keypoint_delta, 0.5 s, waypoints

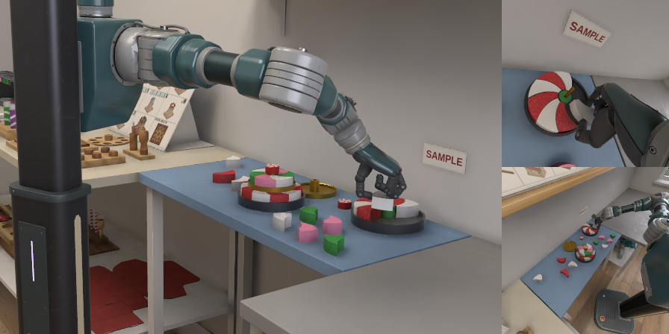R 290 441 1476, 0 100 5, 100 0 -8, 14, tips 17 26 107, 18 66 108, 7 45 63, -10 41 56, -22 41 51. Base. Camera 1307, 1 24 97, 100 -3 0

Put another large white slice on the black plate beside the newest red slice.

R503506506514500500486499503t500507497i501491496m500500500r500501499l500501499 B500500500
